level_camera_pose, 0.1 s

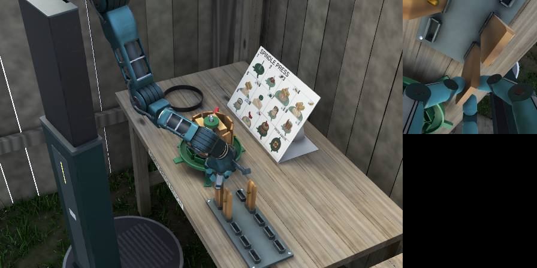R 63 1166 1203, -7 99 16, -90 0 -43, 16, tips 0 -15 153, 15 8 153, -14 8 153. Base. Camera 1302, 0 63 78, 100 -1 0
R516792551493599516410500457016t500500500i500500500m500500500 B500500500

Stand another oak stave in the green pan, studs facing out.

R515786552494599514409501458001t500514493i493495496m507496497
